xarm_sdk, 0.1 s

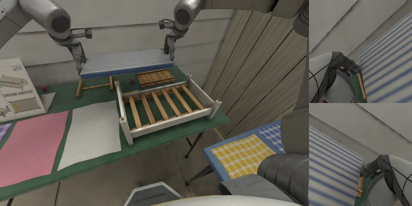R 698 -213 254, 0 4 -100, 100 -8 0, 99, tips 9 -6 133, 24 104 137, 7 113 135, -11 113 132. L 680 218 255, 0 13 -99, -99 -17 -2, 99, tips 9 6 133, 25 -105 137, 6 -113 135, -11 -113 131. Base. Head -12 46. Camera 136 -16 508, 68 -14 -72, -21 -98 0
right.set_servo_cartesian([698.3, -212.9, 254.0, -179.8, -2.0, 85.3])
right.set_gripper_position(807)
right.move_thumb(9.4, -6.3, 133.0)
right.move_index(23.8, 104.0, 136.5)
right.move_middle(6.6, 112.8, 135.3)
right.move_ring(-11.2, 112.8, 131.7)
left.set_servo_cartesian([680.5, 217.5, 255.1, -178.7, 7.6, -80.3])
left.set_gripper_position(809)
left.move_thumb(9.4, 6.2, 133.2)
left.move_index(24.6, -104.9, 136.6)
left.move_middle(6.5, -112.6, 135.3)
left.move_ring(-11.4, -113.2, 131.3)
base.move(0.0, 0.0, 0.0)
head.move(-11.9, 45.9)

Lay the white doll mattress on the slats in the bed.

right.set_servo_cartesian([683.8, -236.2, 253.2, -180.3, -2.0, 85.6])
right.set_gripper_position(800)
right.move_thumb(9.5, -6.4, 133.5)
right.move_index(25.2, 103.7, 136.9)
right.move_middle(6.6, 113.0, 135.3)
right.move_ring(-11.2, 112.4, 131.6)
left.set_servo_cartesian([662.2, 189.3, 255.3, -178.2, 7.9, -78.7])
left.move_thumb(9.8, 5.9, 133.7)
left.move_index(25.2, -105.1, 135.9)
base.move(-0.2, -0.1, 0.0)
